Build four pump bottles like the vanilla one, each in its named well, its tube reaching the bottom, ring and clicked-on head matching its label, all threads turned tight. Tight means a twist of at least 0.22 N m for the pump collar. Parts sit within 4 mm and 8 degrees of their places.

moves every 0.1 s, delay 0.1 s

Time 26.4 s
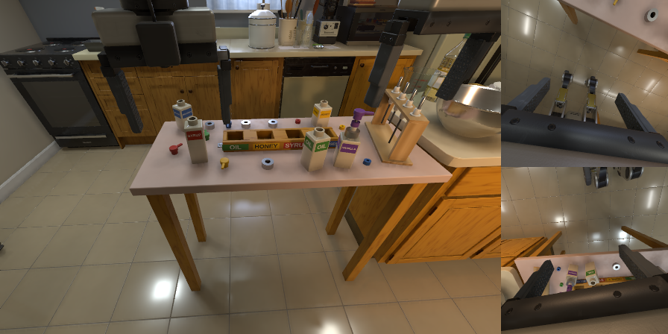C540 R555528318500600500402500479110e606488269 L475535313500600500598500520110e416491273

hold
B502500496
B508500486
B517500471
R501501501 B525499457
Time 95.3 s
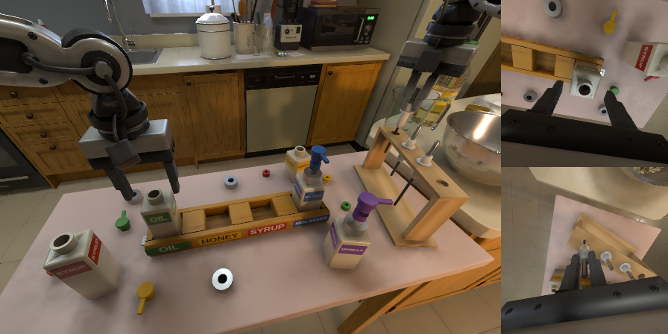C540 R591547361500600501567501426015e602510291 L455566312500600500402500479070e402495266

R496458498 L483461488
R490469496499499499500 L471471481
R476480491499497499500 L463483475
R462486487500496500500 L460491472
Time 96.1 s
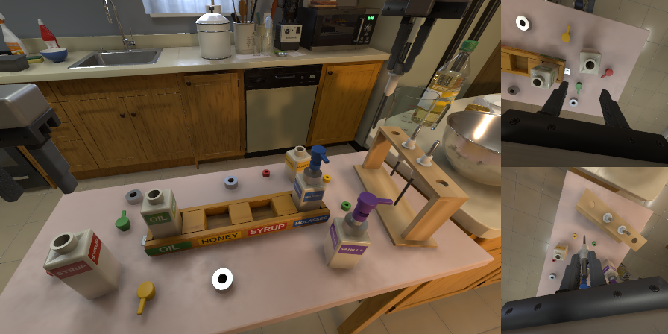C540 R567527352501600500573500432015e595499291 L428550293500600500402500479054e383495240

R449497481500495500500e488488501 L460495473e480525462
R449498481500494500500e485491505 L465491476500500500500e486523467
R448499482499494501500e483491506 L477487484
R448499482499494501500 L488485492
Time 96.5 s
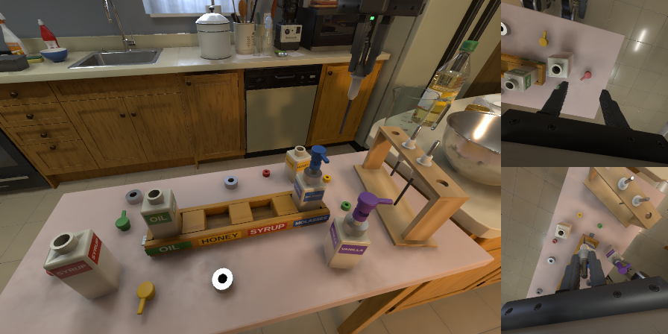C540 R545526344501600501579500438015e590494292 L412547282501600501402501479054e374505223

R449500482500494500500 L496490498
R449500481500494500500 L499497499
R449500481500495501500
R449500481500495501500
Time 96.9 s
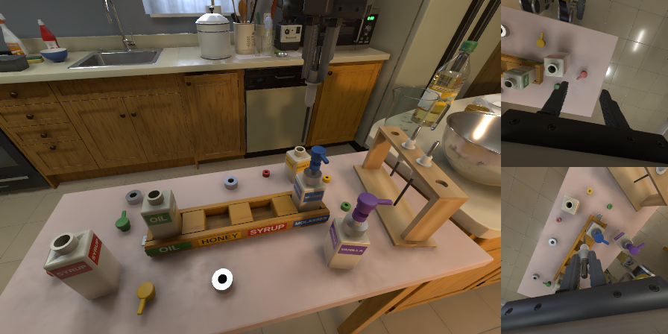C540 R523526336501600500584499446015e580490295 L410544280500600500402500479054e373506221

R449501482500494500500
R448502482500494500500e463492504
R448502482500494501500e462493502
R449502481500494501500e461495501
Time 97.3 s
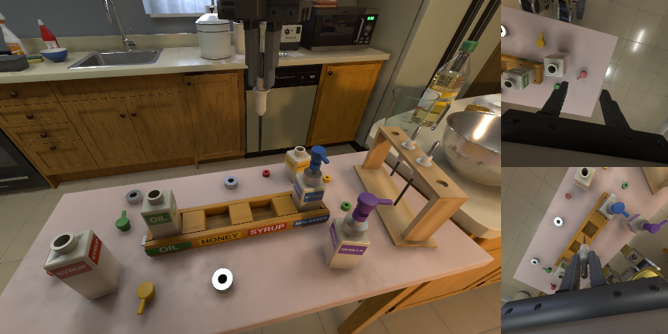C540 R500526328501600500588499453015e566487297 L410544280500600500402500479054e373506221

R449503481500494500500e459497501
R449504481500495500500e457499499
R449505482500495501500e456501497
R449506482500494501500
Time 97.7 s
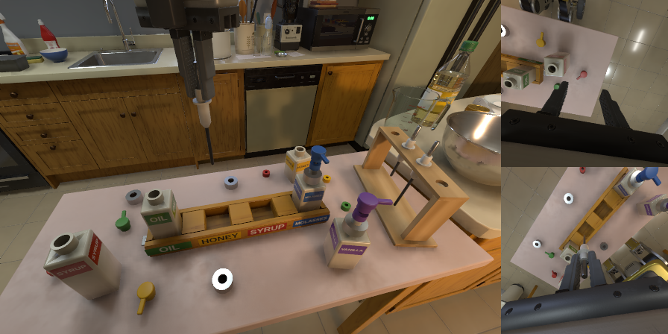C540 R478528320501600500592500460015e548485298 L410544281500600500402500479054e373506221

R451508482500494500500
R455510483500495500500
R467512488500497501500
R481512494500498501500
